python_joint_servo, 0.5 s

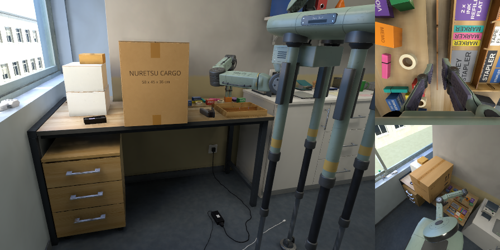R joints -28 88 77 86 -87 -102 -131, 780 -143 848, 0 -1 -100, -96 29 -1, 20. Torso joints 604. Base. Camera -512 1001 1194, 80 -50 -33, -52 -85 2
arm.servo_j([-0.482, 1.533, 1.347, 1.497, -1.516, -1.783, -2.285])
arm.gripper.move(0.020)
torso.move(0.604)
base.move(0.000, 0.000, 0.000)

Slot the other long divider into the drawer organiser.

arm.servo_j([-0.443, 1.519, 1.358, 1.500, -1.500, -1.780, -2.325])
